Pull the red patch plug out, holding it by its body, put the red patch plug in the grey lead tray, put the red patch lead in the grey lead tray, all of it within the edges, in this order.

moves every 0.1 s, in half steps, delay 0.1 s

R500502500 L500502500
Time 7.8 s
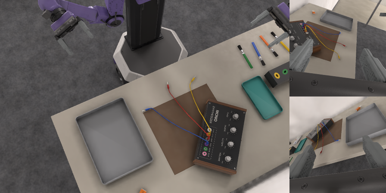C569 R443742395561520424423537448094e468787463 L610722396420531449444493583094e648680504

R503502495
R511502489499498502491
R526502474501496504500
R541502455502494507493
R556502436502492509500
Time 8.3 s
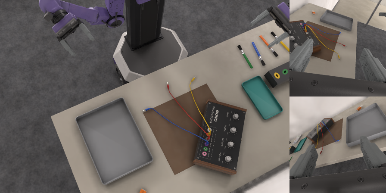C569 R446743392562521425423536447078e468787462 L610722396420531449444493583094e648680504

R566502425501490511493
R574502418501488513500
R577500413503488513493
R582502410502486515500
R585502409502486515493
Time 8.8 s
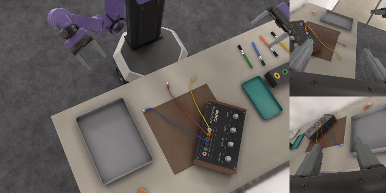C569 R460743376566527430425531441064e469787455 L610722396420531449444493583094e648680504

R586504409502486515500
R590504412502486515493
R593508417502484517500
R595510422501482519494
R599512425503482519500
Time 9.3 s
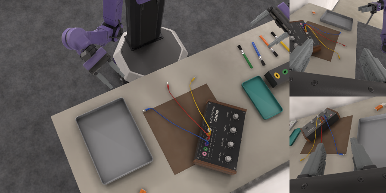C569 R482743355571538440430522432044e467785442 L610722396420531449444493583094e648680504

R600514428503480521493
R596516435503482521500e558472422
R590516441503482521500e631464421
R593514448503482519494e677450427
R604516451503478519500e673432441
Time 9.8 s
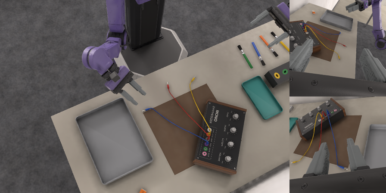C569 R502746340571550451438513423031e475780426 L610722396420532449444493583094e648680504

R612518452504476524493e647420453
R615520450503474526500e621416460
R615520450505474528493e592418465
R613522450503476526500e571422467
R611522451503476526493e552424466
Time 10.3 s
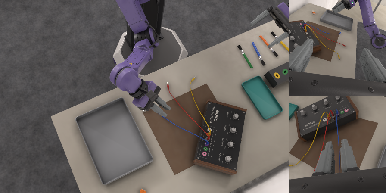C569 R527750329569564467452506412017e507764416 L610722396420531449444493583094e648680504

R606522452503478526500e538426465
R599520454504478524500e526426464
R590518458503480521500e526420466
R576514464502484517500e520424470
R559510474501488513500e514438479
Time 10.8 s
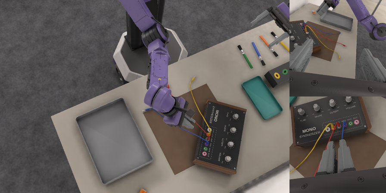C569 R550755319561577481468502405010e515747408 L610722396420531449444493583094e648680504

R538508483500492508500e508456486
R519506493
hold
hold
hold
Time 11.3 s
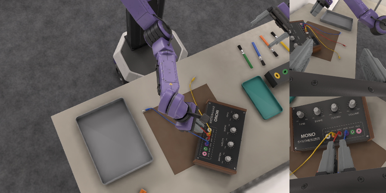C569 R556755316558580484472500404010e517738405 L610722396420531449444493583094e648680504

hold
hold
R501504498
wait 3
R512506495
R525512490498500499500e511476499
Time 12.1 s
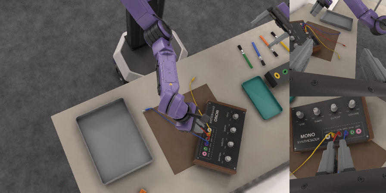C569 R556756316558580483472500404010e517738405 L610722396420531449444493583094e648680504

R545518485499500498500
R561524481
R566528478499500498500
R560530479497500495500
R542536484
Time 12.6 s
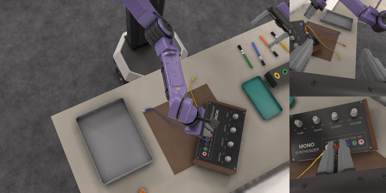C569 R566759312559579484473500404010e518732403 L610722396420531449444493583094e648680504

R523542492
R505544497
R494542500
R489532503
R487520503
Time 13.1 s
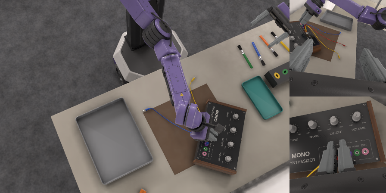C569 R571768311561578483472500404010e516731401 L610722396420531449444493583094e648680504

R491512502
hold
hold
hold
hold
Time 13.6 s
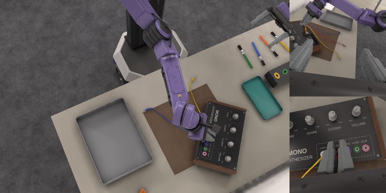C569 R570770311561578483472500404010e516733402 L610722396420531449444493583094e648680504

hold
R499506502
R499510502
R499514502
R500516500
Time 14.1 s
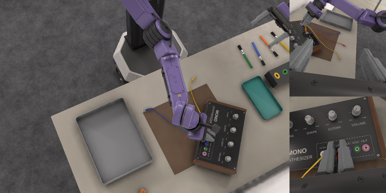C569 R570771311561578482472500404010e517734402 L610722396420531449444493583094e648680504

R500518500
R501518498
R500518500
R500516500
R498516499
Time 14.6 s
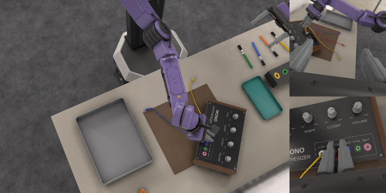C569 R570774311561578483472500404010e516734402 L610722396420531449444493583094e648680504

R501512498
R500510500
hold
R500504500
hold
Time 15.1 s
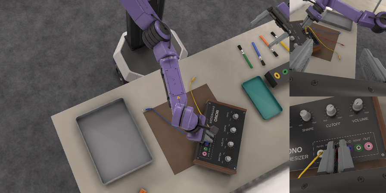C569 R570776311561578482472500404010e516735402 L610722396420531449444493583094e648680504

R501502498500500500490
hold
R500502500
hold
hold
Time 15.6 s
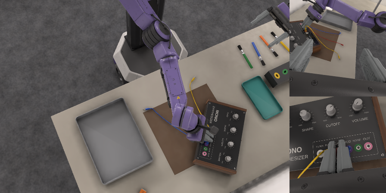C569 R570776311561578483472500404007e516735402 L610722396420531449444493583094e648680504

hold
hold
R500498500
R500492500
R500488500
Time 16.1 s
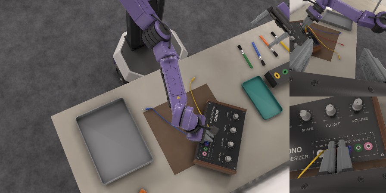C569 R570776311561578482472500404007e516735402 L610722396420531449444493583094e648680504

R500480500
R500472500
R500470500
R500482500
hold
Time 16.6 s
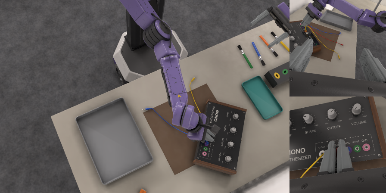C569 R570771311561578482472500404007e517733402 L610722396420531449444493583094e648680504

hold
hold
R499502502
hold
hold
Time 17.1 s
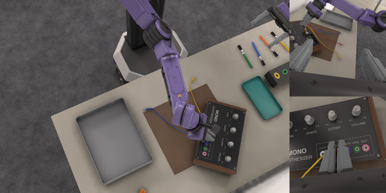C569 R570771311561578482472500404007e517733402 L610722396420531449444493583094e648680504

R500492500
R498476499
R493450502500504500500
R486428507502506501500
R476410512503512503500
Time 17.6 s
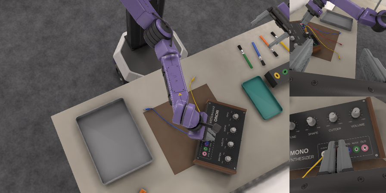C569 R569767311560578482472500404007e518732403 L610722396420531449444493583094e648680504

R464400517503516503500e521492514
R457394522505520503500e517494513
R453392522505522503500
R450388524507526506500
R443388526507528506500
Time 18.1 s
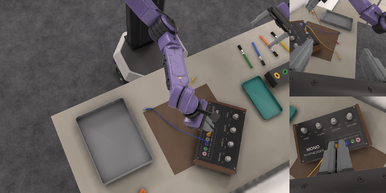C569 R563747314557579477461501408007e522731406 L610722396420531449444493583094e648680504

R439390527507528506500
R433396526507528504500
R423410523507530506500e502462494
R416422521507532506500e514448504
R408436519507532506500e518442509
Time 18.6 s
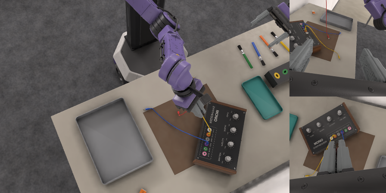C569 R548721320547582468441503420007e523726405 L610722396420531449444493583094e648680504

R398448518507532506500e511448505
R388464515509534506500
R379478511509536506500
R371490509508536508500
R365500507508536508500
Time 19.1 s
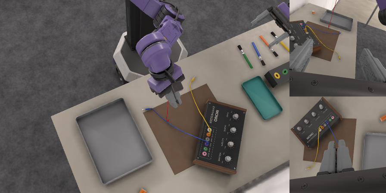C569 R525709324535585462422504437007e525716407 L610722396420531449444493583094e648680504

R365504509508534508500e491464494
R369506508507534506500e488460491
R378506509507532506500e481468485
R384506506506532508500
R391506506506528508500
